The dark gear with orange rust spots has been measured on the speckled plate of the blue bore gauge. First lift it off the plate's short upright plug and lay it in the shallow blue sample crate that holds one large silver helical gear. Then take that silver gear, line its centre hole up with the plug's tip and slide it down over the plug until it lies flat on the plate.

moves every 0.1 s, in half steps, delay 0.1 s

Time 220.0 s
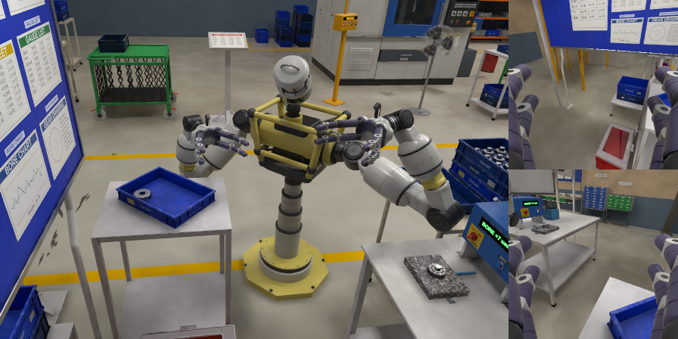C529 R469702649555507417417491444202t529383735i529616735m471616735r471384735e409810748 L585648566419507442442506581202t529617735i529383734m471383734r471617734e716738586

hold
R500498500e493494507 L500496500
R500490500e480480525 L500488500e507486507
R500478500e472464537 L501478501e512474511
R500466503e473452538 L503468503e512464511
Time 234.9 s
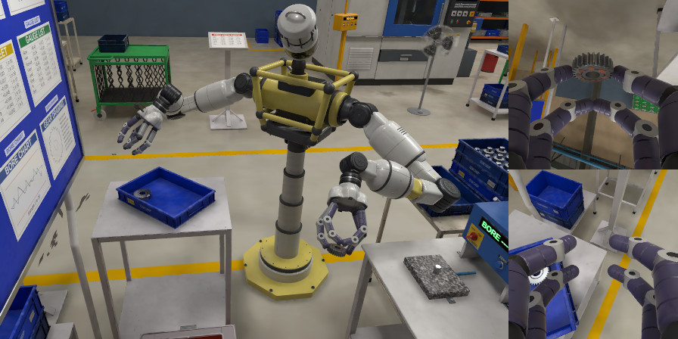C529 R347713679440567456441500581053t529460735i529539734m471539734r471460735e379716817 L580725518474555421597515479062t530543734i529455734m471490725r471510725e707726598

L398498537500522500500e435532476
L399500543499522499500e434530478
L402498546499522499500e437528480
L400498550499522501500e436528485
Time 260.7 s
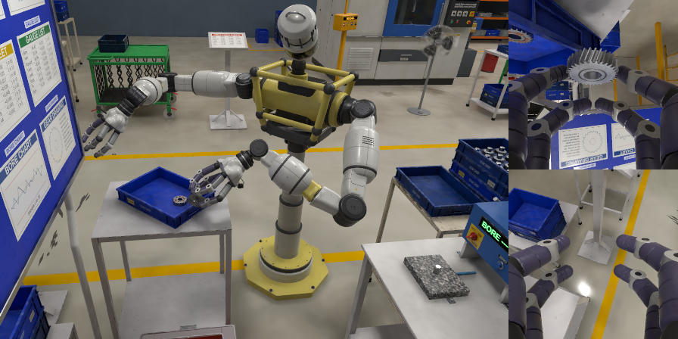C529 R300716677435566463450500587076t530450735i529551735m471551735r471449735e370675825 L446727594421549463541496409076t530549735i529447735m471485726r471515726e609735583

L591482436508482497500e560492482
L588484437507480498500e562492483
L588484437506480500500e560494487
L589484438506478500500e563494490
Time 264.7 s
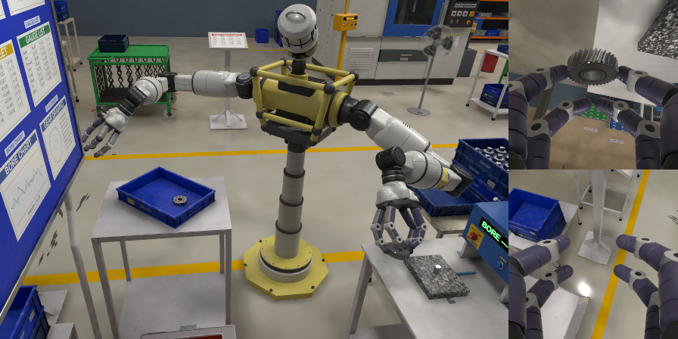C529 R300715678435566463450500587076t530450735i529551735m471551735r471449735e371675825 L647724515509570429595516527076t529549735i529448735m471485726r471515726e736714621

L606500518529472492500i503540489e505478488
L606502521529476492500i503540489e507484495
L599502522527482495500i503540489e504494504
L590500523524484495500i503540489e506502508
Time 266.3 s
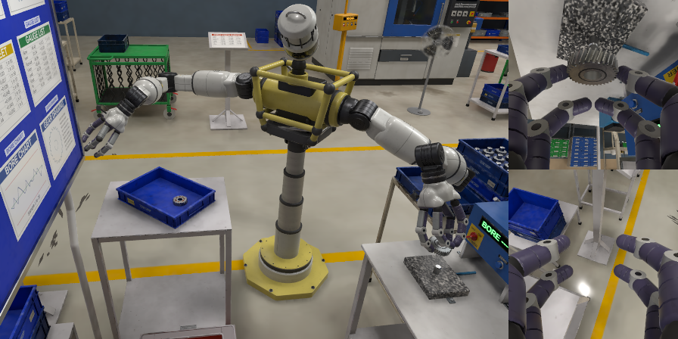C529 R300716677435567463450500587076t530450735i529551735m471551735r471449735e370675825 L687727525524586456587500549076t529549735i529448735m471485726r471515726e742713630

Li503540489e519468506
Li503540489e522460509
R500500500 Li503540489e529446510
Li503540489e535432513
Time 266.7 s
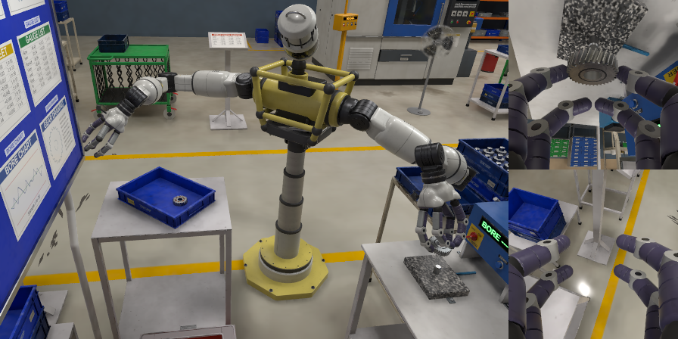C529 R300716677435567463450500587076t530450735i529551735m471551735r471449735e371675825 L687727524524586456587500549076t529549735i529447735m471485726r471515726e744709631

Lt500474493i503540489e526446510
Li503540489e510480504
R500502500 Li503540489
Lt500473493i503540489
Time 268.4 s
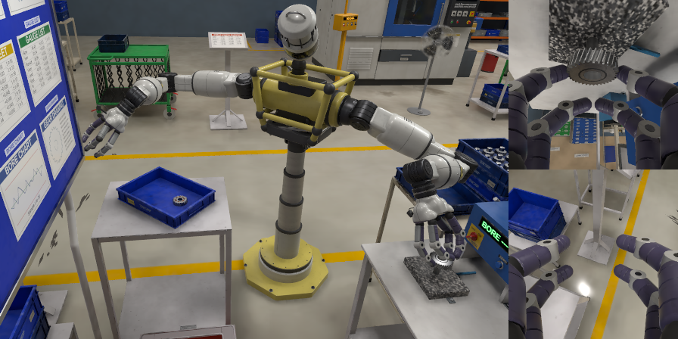C529 R300715677435567463450500587076t530450735i529551735m471551735r471449735e370675825 L690740521531577444587500549076t530549735i529448735m471485726r471515726e749708642

L499512501i504540489
L499502501i504540489
Li504540489
Li504540489
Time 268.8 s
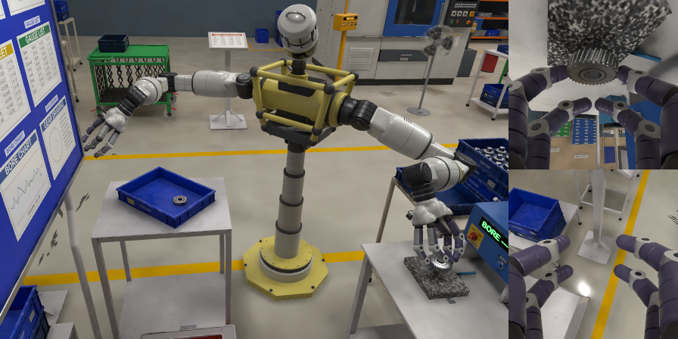C529 R300716677435567463450500587076t530450735i529551735m471551735r471449735e370675825 L690743521531577444587500549076t530549735i529448735m471485726r471515726e749709643

Li504540489
Lt499474493i504540489
Li504540489
L499498501i504540488
L497504500t500473493i504541488
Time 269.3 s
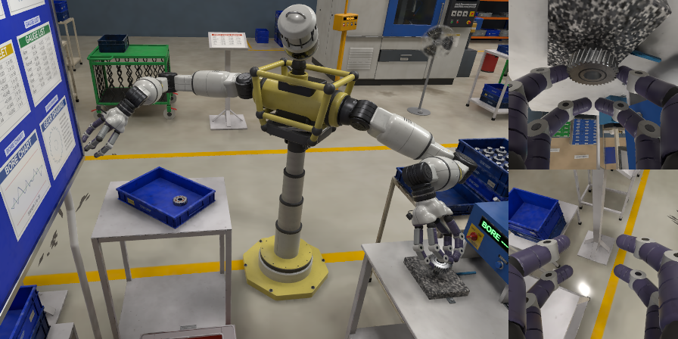C529 R300716677435567463450500587076t530450735i529551735m471551735r471449735e370675825 L690743521531577444587500549076t529549735i529448735m471485726r471515726e749709643

L497506500i504541488
L499506501i504541488
L499506501i504541488
L499506501i504541488
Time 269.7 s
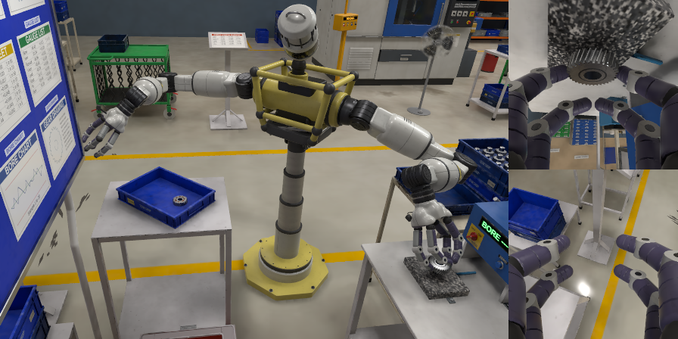C529 R300716677435567463450500587076t530450735i529551735m471551735r471449735e370675825 L689745521531577444587500549076t529549735i529448735m471485726r471515726e749710643

L499506501i504540488
L500506503i504540488
L500506503i504540489e503498506
L500508500i504540489e505500507
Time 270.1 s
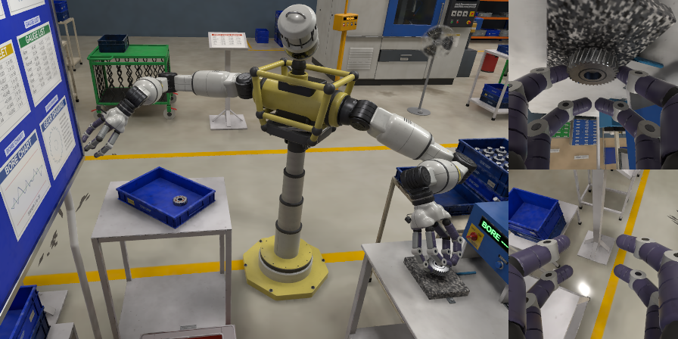C529 R300716677435567463450500587076t530450735i529551735m471551735r471449735e370675825 L689748521531577444587500549076t529549735i529448735m471485726r471515726e749710644

L499508501i504540488e502500504
L499508501t500474493i504540488e501500501
L499504501i504540488
L499506501i504540488
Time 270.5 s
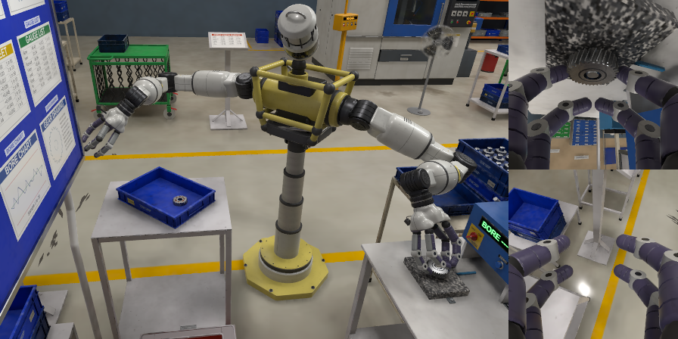C529 R300716677435567463450500587076t530450735i529551735m471551735r471449735e370675825 L689751521531577444587500549076t529549735i529448735m471485726r471515726e750710644

L499506501t500473493i504541488
L499506501i504541488
L499506501i504541488
L499506501i504541488
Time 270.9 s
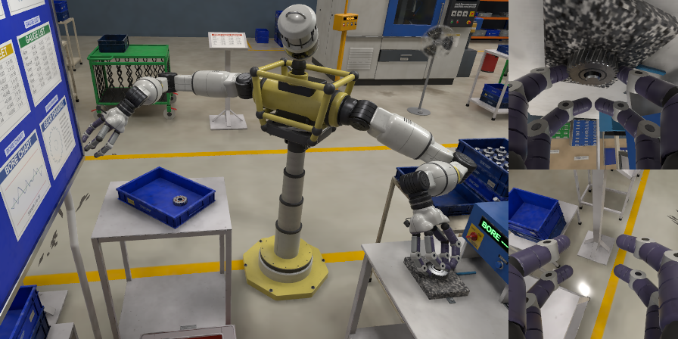C529 R300715677435567463450500587076t530450735i529551735m471551735r471449735e370675825 L689753521531577444587500549076t530549735i529448735m471485726r471515726e750710645

L500506503i504541488
L500508503i504541489
L499496501i504541488
Li504541488
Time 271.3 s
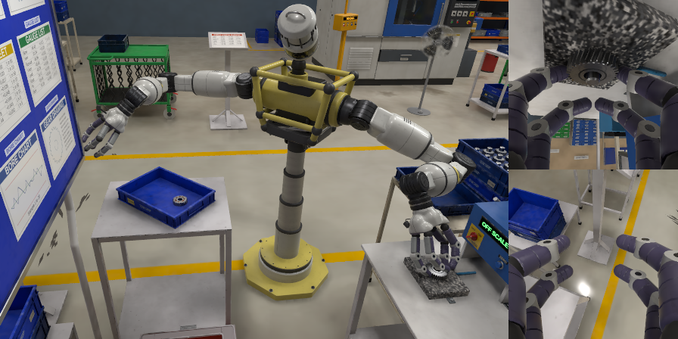C529 R300716678435567463450500587076t530450735i529551735m471551735r471449735e370675825 L689753521531577444587500549076t529549735i529448735m471485726r471515726e749711645

Li504541488
Li504541488
Li504541488
Li504541488
Lt500475493i504539489
L500500500t500488497i502519496
L500500500500500500500t500501500i500500501
Lt500502500i500498500m500497500r500503500
Lt500504500i500496500m500495501r500505501
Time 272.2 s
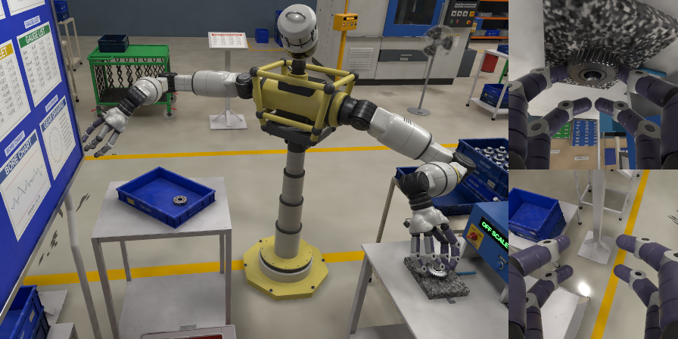C529 R300716678435567463450500587076t530450735i529551735m471551735r471449735e370675825 L689753521531577444587500549079t530551735i529446735m471485726r471515726e749711645

L503502500500500500500t500510499i500489499m500477504r500523504
Lt500519499i500480499m500460507r500539507
L500500500t500511500i500487500m500462507r500537507
Lt500502500i500495500m500474504r500525504
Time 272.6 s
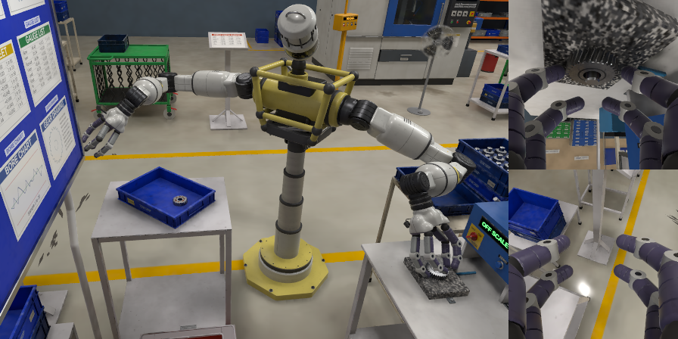C529 R300716677435567463450500587076t530450735i529551735m471551735r471449735e370675825 L690753521531577444587500549109t530566734i529432735m471456732r471544732e749711645

Li500505500m500488501r500512501
Lt500497500i500507500m500494501
L500488500r500503500
L500468500
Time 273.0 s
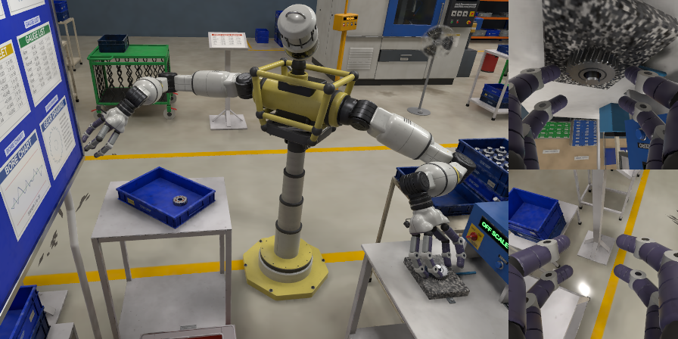C529 R300716678435567463450500587076t530450735i529551735m471551735r471449735e370675825 L689753521531577444587500549106t530565734i529433735m471438734r471562734e749711645

L499446501e499488486
L500430500e500480479
L499420501e499476472
L496414507r500501500e496478469
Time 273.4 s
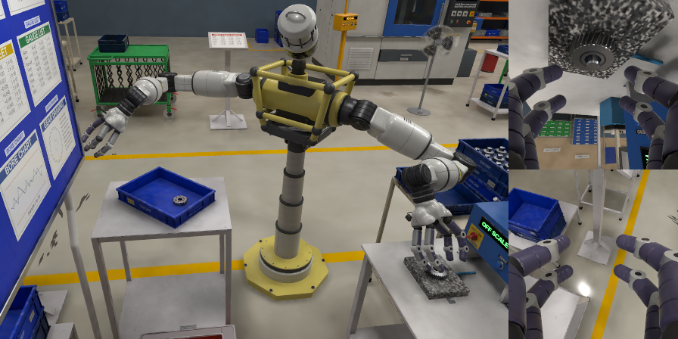C529 R300716678435567463450500587076t530450735i529551735m471551735r471449735e370675825 L689741521530577444588501548103t530564734i529436735m471436735r471563734e749709642

L493416510e496480469
L492426512500498497500e497474468
L495444509
L496456507
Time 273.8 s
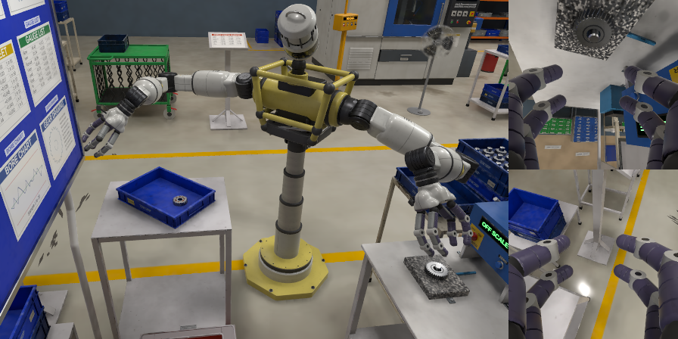C529 R300716678435567463450500587076t530450735i529551735m471551735r471449735e370675825 L688726523530577443588501548103t530564734i529436735m471436735r471563734e749706638

L497472506
hold
hold
hold
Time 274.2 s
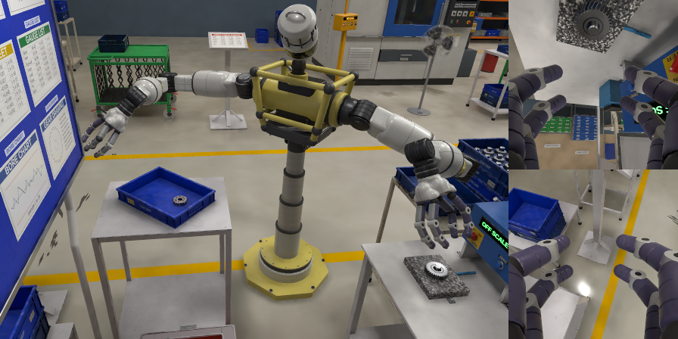C529 R300716678435567463450500587076t530450735i529551735m471551735r471449735e370675825 L688720524531577444587500548103t530564734i529436735m471436735r471563734e748704635

hold
hold
hold
hold
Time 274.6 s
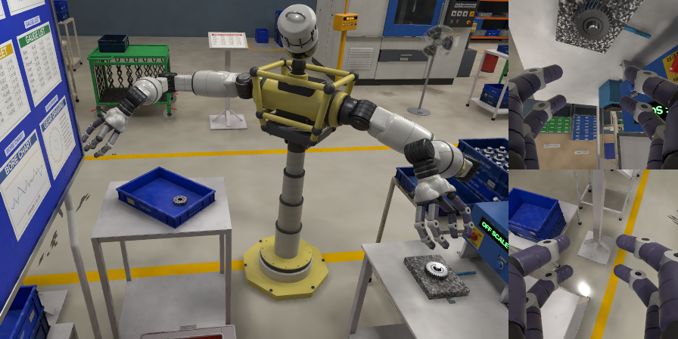C529 R300716677435567463450500587076t530450735i529551735m471551735r471449735e370675825 L688720524531577444587500549103t530564734i529436735m471436735r471563734e748704635

hold
hold
hold
hold
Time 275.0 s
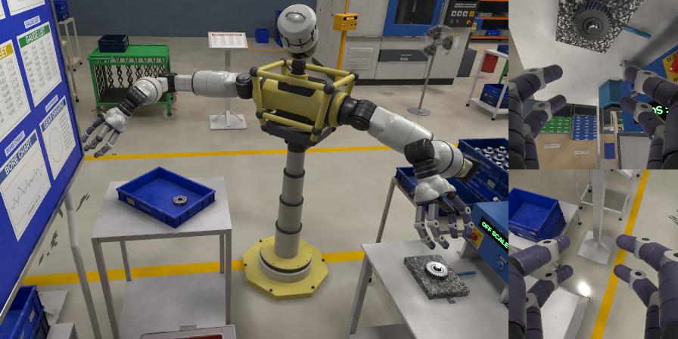C529 R300716677435567463450500587076t530450735i529551735m471551735r471449735e370675825 L688720524531577444587500549103t530564734i529436735m471436735r471563734e748704635

hold
hold
hold
hold
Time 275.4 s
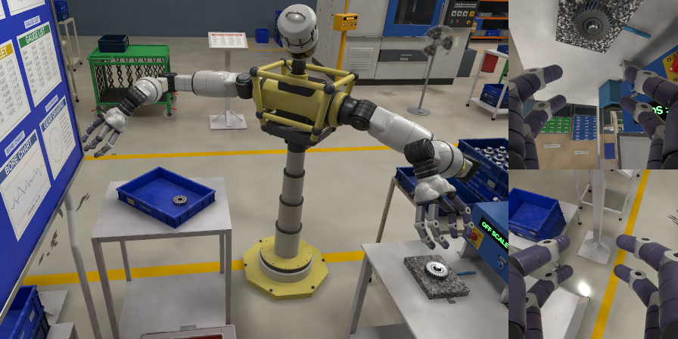C529 R300716677435567463450500587076t530450735i529551735m471551735r471449735e370675825 L688720524531577444587500549103t530564734i529436735m471436735r471563734e748704635

done
